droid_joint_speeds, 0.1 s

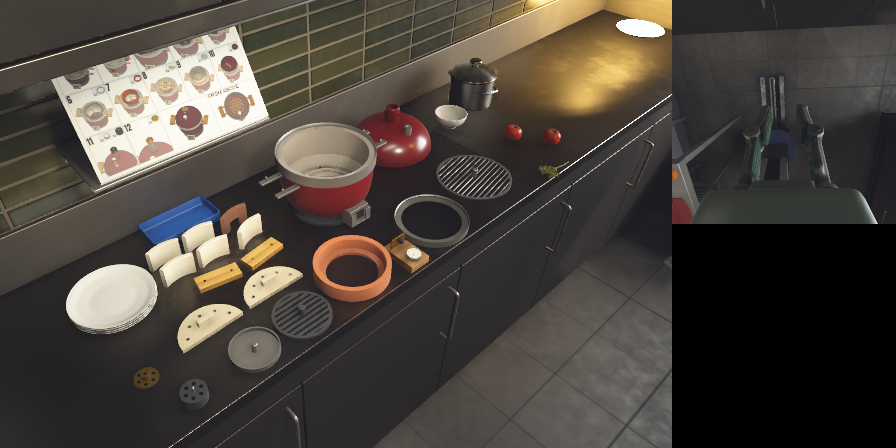R joints 15 103 38 38 4 -86 -14, 624 -135 209, 30 -1 -95, -1 -100 1, 32. Torso joints 715. Base. Camera 461 953 1028, 56 -50 -65, -67 -75 0

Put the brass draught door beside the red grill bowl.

[-0.43, -0.15, -0.049, -0.049, -0.13, 0.41, 0.42, 0.67, 0.000, 0.000, 0.000, 0.00]
